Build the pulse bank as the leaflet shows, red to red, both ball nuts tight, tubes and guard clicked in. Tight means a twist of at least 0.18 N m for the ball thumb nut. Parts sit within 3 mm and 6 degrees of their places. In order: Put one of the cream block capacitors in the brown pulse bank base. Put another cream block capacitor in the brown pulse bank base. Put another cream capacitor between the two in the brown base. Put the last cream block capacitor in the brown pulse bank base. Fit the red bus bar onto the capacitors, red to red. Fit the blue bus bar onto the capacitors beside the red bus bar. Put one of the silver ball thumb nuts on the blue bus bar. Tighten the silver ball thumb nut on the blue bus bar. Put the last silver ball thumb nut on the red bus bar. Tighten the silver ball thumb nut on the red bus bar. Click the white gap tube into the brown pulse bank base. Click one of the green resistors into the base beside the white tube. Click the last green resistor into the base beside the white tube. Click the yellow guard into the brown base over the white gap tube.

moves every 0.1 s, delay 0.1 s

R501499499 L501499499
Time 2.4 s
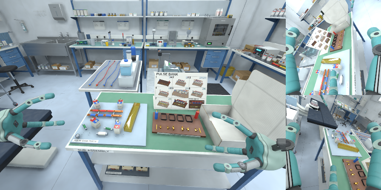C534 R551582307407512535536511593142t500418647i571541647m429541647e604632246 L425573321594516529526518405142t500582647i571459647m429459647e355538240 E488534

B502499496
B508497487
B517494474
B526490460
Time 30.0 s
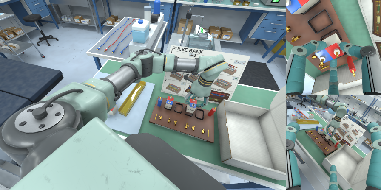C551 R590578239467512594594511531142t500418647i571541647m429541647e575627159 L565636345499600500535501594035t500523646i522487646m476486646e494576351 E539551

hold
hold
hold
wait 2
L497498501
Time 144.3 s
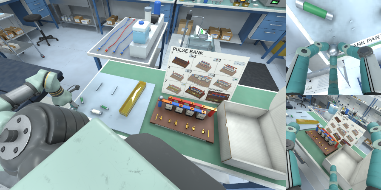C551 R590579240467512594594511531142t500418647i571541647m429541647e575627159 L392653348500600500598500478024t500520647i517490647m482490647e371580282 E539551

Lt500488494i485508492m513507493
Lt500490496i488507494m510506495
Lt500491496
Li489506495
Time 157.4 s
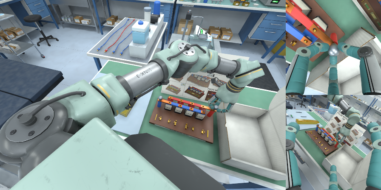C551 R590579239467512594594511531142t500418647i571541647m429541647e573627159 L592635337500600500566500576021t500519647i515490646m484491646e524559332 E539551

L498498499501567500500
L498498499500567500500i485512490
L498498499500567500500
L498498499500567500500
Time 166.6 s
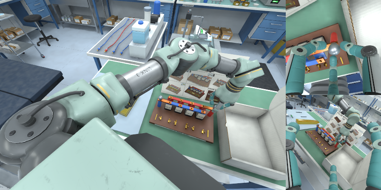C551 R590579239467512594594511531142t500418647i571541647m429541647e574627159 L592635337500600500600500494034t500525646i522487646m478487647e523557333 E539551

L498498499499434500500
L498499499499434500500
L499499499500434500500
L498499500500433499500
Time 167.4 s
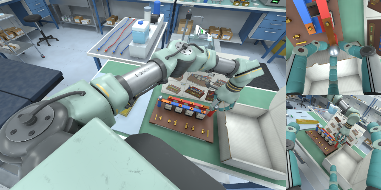C551 R590579239467512594594511531142t500418647i571541647m429541647e574627159 L592634337500600500497500600029t500522646i520489646m481488647e523559333 E539551

L498499500500441500500t500495500i496502500m500501499
L498498500500479500500t500499500i496502500
L498499499500523500500t500499500i499500500
L498498499500555500500t500495498i493504497m508505497
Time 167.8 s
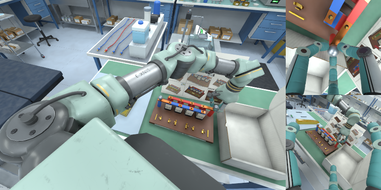C551 R590579239467512594594511531142t500418647i571541647m429541647e574627159 L592635337500600500435500576024t500518647i516491647m480488647e523560333 E539551

L498499499500565500500t500489495i488508493m516507493
L498498500500567500500t500485493i484510490m520510490
L498498499500567500500
L498498499500567500500
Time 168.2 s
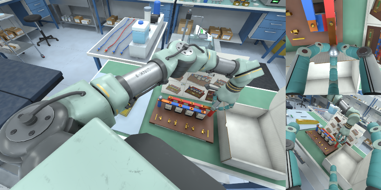C551 R590579239467512594594511531142t500418647i571541647m429541647e574627159 L592635337500600500503500600021t500517646i514492646m482490646e523559333 E539551

L498498498500567500500t500486493i486509492
L498498498500567500500m518509491
L497498497500567501500
L497498497500567501500
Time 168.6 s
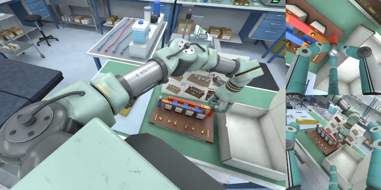C551 R589579239467512594594511531142t500418647i571541647m429541647e573627159 L592635337501600500576499565020t500518647i514493645m482490646e523557333 E539551

L497498497500567501500
L497498498500568500500
L496498498500568500500
L496498498500567500500i484506491m515509492
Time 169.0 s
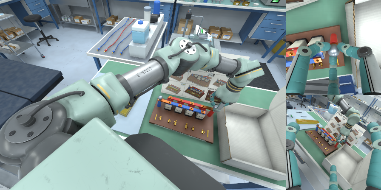C551 R589579239467512594594511531142t500418647i571541647m429541647e573627159 L592635337500600500599500487020t500518647i515493646m484490646e523556332 E539551

L496498498500567501500
L496498498500567501500
L495498499500567501500
L495498499500567501500i482506491m514511492
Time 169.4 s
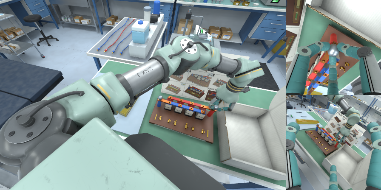C551 R589579239467512594594511531142t500418647i571541647m429541647e573627159 L592635337500600500557500418020t500518646i516493646m484489646e524555332 E539551

L495498499500567501500
L495498500500566501500
L495498500500563500500
L495498500500543500500i482507490m514512491
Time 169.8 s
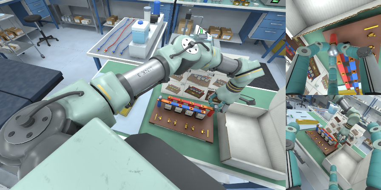C551 R589579239467512594594511531142t500418647i571541647m429541647e573627159 L592635337500600500477500403020t500517646i516492646m484488646e524555332 E539551

L495498501500522500500
hold
hold
hold
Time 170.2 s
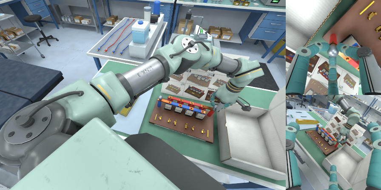C551 R589579239467512594594511531142t500418647i571541647m429541647e573627159 L592635337501600500441500419020t500516646i515491646m484488646e524555332 E539551

L497498499500500500500
Lm514514491
hold
L497498500
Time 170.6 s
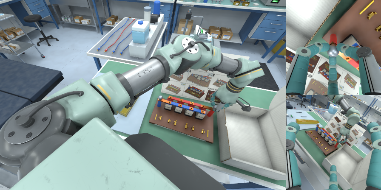C551 R589579239467512594594511531142t500418647i571541647m429541647e573627159 L592635336501600500440500420020t500516646i515491646m483488646e524555332 E539551

Lt500489495i485507492m513511492
L496498501500497500500t500495498i494503497m506505497
L495498501500494500500t500501500i501500500m500499500
L495498502500477500500t500502500i502499500m499499500
L496498502500456500500t500503500i502498500m497499500
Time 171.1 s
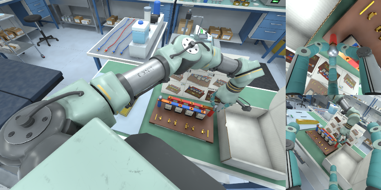C551 R589579239467512594594511531142t500418647i571541647m429541647e573627159 L592635336501600500442500418022t500517646i516491646m483487647e524555332 E539551

L497498501500440500500t500504500i502498500m496499500
L497498501500434500500t500505500i502497499m497500500
L498499500500433500500t500504500
L498499499500433500500t500503500i501499500
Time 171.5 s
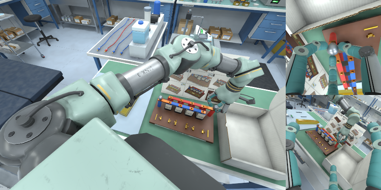C551 R590579239467512594594511531142t500418647i571541647m429541647e574627159 L592635337500600500502500400030t500522646i520489646m479486647e524555332 E539551

L498499499500434499500
L498498499500434499500i501500501
L498498500500434499500
L498498500500433500500
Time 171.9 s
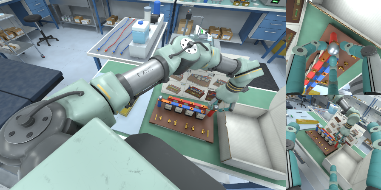C551 R590579239467512594594511531142t500418647i571541647m429541647e574627159 L592635337500600500575500434033t500525646i521487646m479487647e524555332 E539551

L498499500500433500500
L498499499500433499500
L498499499500433499500
L498498499500434499500
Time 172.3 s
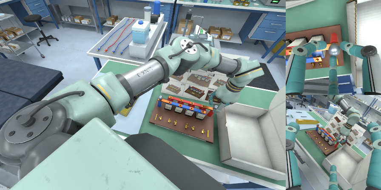C551 R590579239467512594594511531142t500418647i571541647m429541647e574627159 L592635337500600500599500511034t500525646i522487647m479487647e524556332 E539551

L498498500500434500500
L498499500500434500500
L498499499500433500500
L498499499500433499500t500498500i497501500m502502500
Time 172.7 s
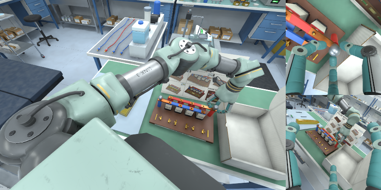C551 R590579239467512594594511531142t500418647i571541647m429541647e574627159 L592635337500600500559500580034t500525646i522487647m479487647e524557332 E539551

L498498499500433499500t500496500i495503500m504503500
L498498500500433499500t500496500m504503500
L498498500500433499500t500496500i495503500m504503500
L498499500500437499500t500496501i495503500m500501500
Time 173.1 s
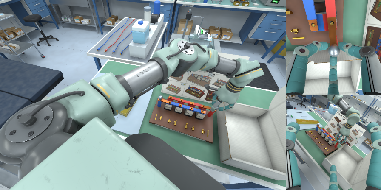C551 R590579239467512594594511531142t500418647i571541647m429541647e574627159 L592635337500600500480500598027t500521646i518489647m481488647e523558333 E539551

L498499500499471500500t500496500i495503499
L498499500500516500500i499500499
L498499500500550500500t500496498i493503497m509506496
L498499500500564500500t500492496i489507494m515509493
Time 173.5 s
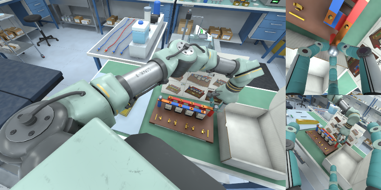C551 R590579239467512594594511531142t500418647i571541647m429541647e574627159 L592635337500600500442500582024t500518647i516491647m480488647e523558333 E539551

L498498499500567500500t500491495i487509493m517509492
L498498499500567500500t500489495i486509492m518509491
L498498499501567500500t500488494i485509491m519509490
L498498499501567500500t500487494
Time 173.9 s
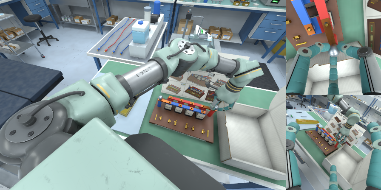C551 R590579239467512594594511531142t500418647i571541647m429541647e574627159 L592635337500600500519500598021t500518646i514492646m482490647e523557333 E539551

L498498499501567500500t500486493i484509491m520510490
L498498498500567501500
L497498498500567501500
L497498498500567501500m519509490
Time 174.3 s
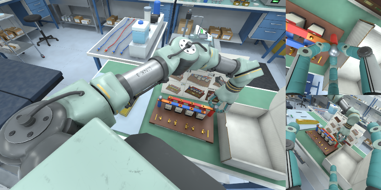C551 R589579239467512594594511531142t500418647i571541647m429541647e574627159 L592635337501600500586499552020t500518646i514493646m483490647e523556332 E539551

L497498498500567500500
L497498498500567500500
L496498498500567501500
L496498498500567501500
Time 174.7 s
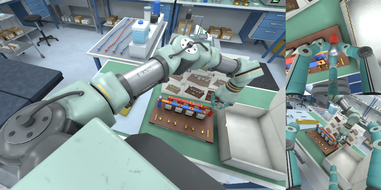C551 R589579239467512594594511531142t500418647i571541647m429541647e573627159 L592635337501600500596499471020t500519646i515493646m484490646e523555332 E539551

L496498498500567501500i481507490m516510491
L496498498500567501500
L495498499500567501500
L495498499500567501500
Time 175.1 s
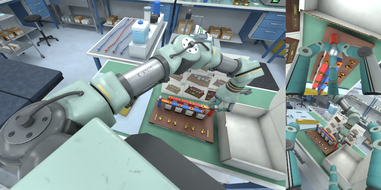C551 R589579239467512594594511531142t500418647i571541647m429541647e573627159 L592635337500600500543500410020t500518646i516493647m485489646e524555331 E539551

L495498499500567500500
L495498499500566500500
L495498500500548501500m515512490
L495498500500526501500
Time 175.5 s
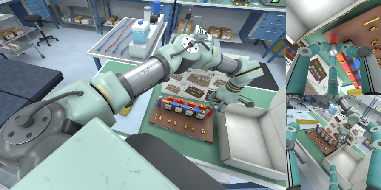C551 R589579239467512594594511531142t500418647i571541647m429541647e573627159 L592635337501600500462501408020t500518646i516492647m484489647e524554332 E539551

hold
hold
hold
L497498500500500500500
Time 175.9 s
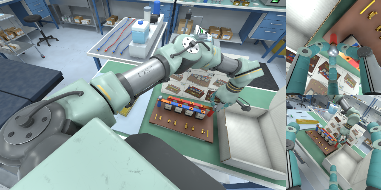C551 R589579239467512594594511531142t500418647i571541647m429541647e573627159 L592635337501600500441500419020t500517646i515492647m484489647e524554332 E539551

hold
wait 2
L498498499500500500500
hold
Li481508489m517513490
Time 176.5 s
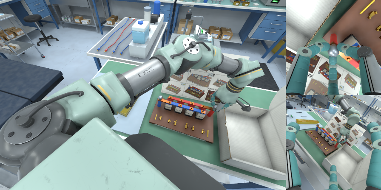C551 R589579239467512594594511531142t500418647i571541647m429541647e573627159 L593635337501600500440500420020t500517646i515492647m483489647e524554331 E539551

hold
L498498499500500500500
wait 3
L496498500500497500500t500488494i483507491m516512491
L495498501500491500500t500495498i492503497m507505497
L495497501500472500500t500501500i501500500m499500500
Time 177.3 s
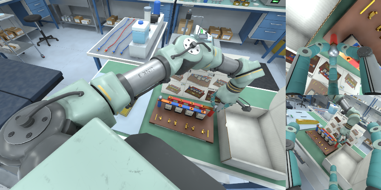C551 R589579239467512594594511531142t500418647i571541647m429541647e574627159 L593635336501600500441500420020t500517646i514492646m483489647e525554331 E539551

L495498501500452500500t500502500i501499500m498500500
L495498500500438500500t500503500i501499499m497499500
L496499500500434500500t500504500i501498499m496499500
L497499501500433499500t500504500i502496499
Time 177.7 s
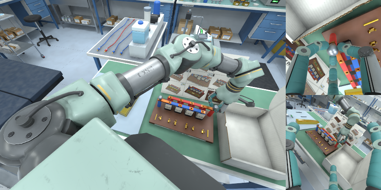C551 R589579239467512594594511531142t500418647i571541647m429541647e574627159 L592635337500600500485500401026t500520646i519492647m482488647e524554332 E539551

L498499501500433499500t500504500i501495499
L498498500500433499500
L498498499500433500500i501499500
L498498499500433500500
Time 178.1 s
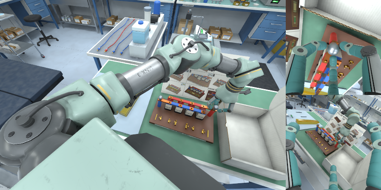C551 R590579239467512594594511531142t500418647i571541647m429541647e574627159 L592635337500600500563500422034t500524646i521487646m478487647e524555332 E539551

L499499500500434499500
L498499500500434499500
L498499500500434499500
L498498499500433499500
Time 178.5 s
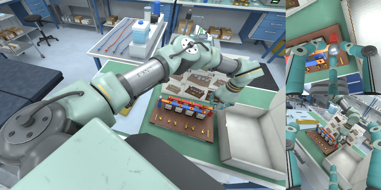C551 R590579239467512594594511531142t500418647i571541647m429541647e574627159 L592635337500600500600500494034t500525646i522487646m478487647e524555332 E539551

L498498499500433499500
L498498500500433500500
L498499500499434500500
L498499499499434499500
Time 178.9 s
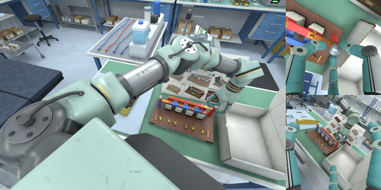C551 R590579239467512594594511531142t500418647i571541647m429541647e574627159 L592635337500600500571499570034t500525646i522487646m478487647e524556332 E539551

L498499499500433499500
L498499500500433500500
L498498500500433500500t500497500i497502500m504503499
L498498499500434499500t500496500i496503500m505503499
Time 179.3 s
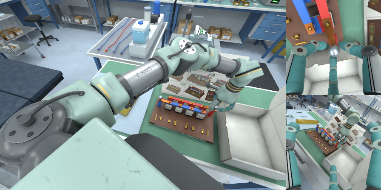C551 R590579239467512594594511531142t500418647i571541647m429541647e574627159 L592635337500600500497500600034t500525646i522487646m478487647e524557332 E539551

L498498499500434499500
L498499500500433499500t500496500i496502500m500501500
L498499500499441500500t500496500i496502500m499500500
L498499500500479500500t500496500i496502500
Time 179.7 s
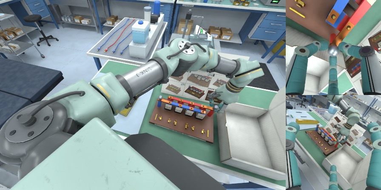C551 R590579239467512594594511531142t500418647i571541647m429541647e574627159 L592635337500600500424500565026t500521646i518490647m481488647e523558333 E539551

L498498499500524500500t500496500i499500500
L498498499500555500500t500499500i498501499m502501499
L498498500500565500500t500494497i490506495m511506495
L499499500500567500500t500488494i484510491m517510492
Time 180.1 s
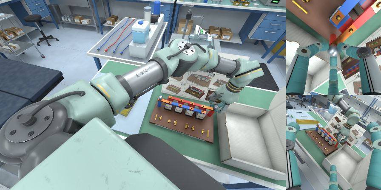C551 R590579239467512594594511531142t500418647i571541647m429541647e574627159 L592635337500600500428500569024t500518647i516490647m480488647e523558333 E539551

L499499500501567500500t500487493i484510491m518510491
L499498499501567500500t500486493i484510491m518510491
L498498499500567500500t500484492i482511489m519511489
L498498499500567501500t500482491i480512487m521513488
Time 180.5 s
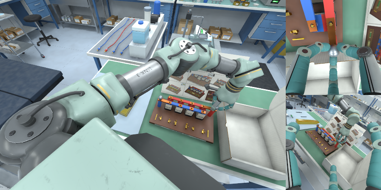C551 R590579239467512594594511531142t500418647i571541647m429541647e574627159 L592635337500600500503500600020t500517646i514492646m482489646e524557332 E539551

L498498498500567501500t500481490i479512486m523513486
L498498498500567500500
L498498497500567500500m522513487
L497498497500567500500
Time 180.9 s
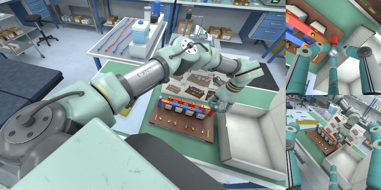C551 R590579239467512594594511531142t500418647i571541647m429541647e573627159 L592635337500600500576500565020t500517646i514493646m483490646e524556332 E539551

L497498497500567501500
L496498497500567501500
L496498497500567501500
L496498497500567501500
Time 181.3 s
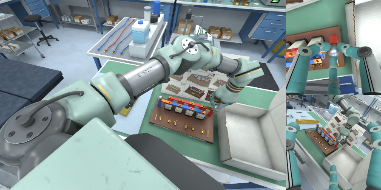C551 R589579239467512594594511531142t500418647i571541647m429541647e573627159 L592635337500600501599500487020t500518646i515493646m483490646e524555331 E539551

L495498497500567501500m520514488
L495498498500567501500
L495498498500567501500
L495498498500567501500
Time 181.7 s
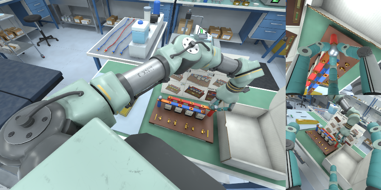C551 R589579239467512594594511531142t500418647i571541647m429541647e573627159 L592635337501600501557500418020t500518646i515493646m484490646e524554331 E539551

L494498499500567501500
L494498499500567501500
L494498500500564501500
L494498500500544501500t500481489i481516486m523511486
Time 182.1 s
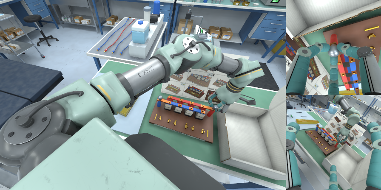C551 R589579239467512594594511531142t500418647i571541647m429541647e573627159 L592635337501600500478500403020t500517646i513490646m481492646e524554331 E539551

L495498501500522500500t500482490i482519486m524507487
Li484522486m525504487
Li485524486
Li485525485m526502487
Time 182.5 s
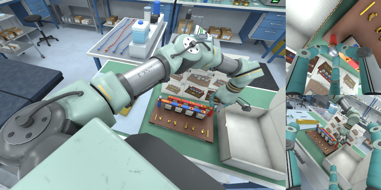C551 R589579239467512594594511531142t500418647i571541647m429541647e573627159 L592635336501600500442500419020t500516645i511486646m480496646e524554332 E539551

L498498499500500500500
Li485525485m527501487
hold
L497498500i484524485m528500486
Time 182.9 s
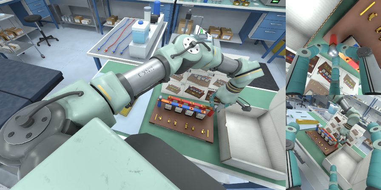C551 R589579239467512594594511531142t500418647i571541647m429541647e573627159 L593635336501600500442500418019t500516645i513489646m480496646e524554331 E539551

Lt500485492i485520488m524500489
L496498501500500500500t500494497i493508496m510502496
L495497502501499500500t500501500i500499500m499500500
L495497502501498501500t500502500i501499500m498500500
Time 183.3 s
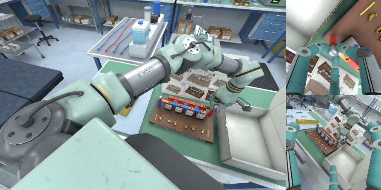C551 R589579239467512594594511531142t500418647i571541647m429541647e574627159 L593635336501600500443500418020t500516645i514490646m480495646e525554331 E539551

L496498502500497501500t500503500i502499500m497498500
Lt500503500i502499499m496498500
L497499500500498500500t500506500i504498499m497496500
Lt500506500i505498499m499495500
